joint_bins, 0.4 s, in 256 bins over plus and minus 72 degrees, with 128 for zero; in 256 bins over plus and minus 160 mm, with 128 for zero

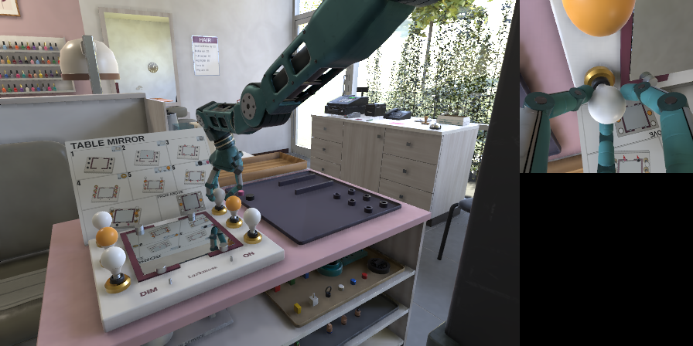R joints -6 50 38 -20 -103 -54, 620 46 89, 15 21 -97, 52 81 26, 37, tips 0 -25 152, 24 14 152, -24 14 152. Torso joints 790. Base. Camera -177 359 427, 82 -48 -30, -51 -86 -2

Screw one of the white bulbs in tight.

129 128 128 162 115 217 39 128 128 128 128 128 128 128 128 128 128 128 128 128
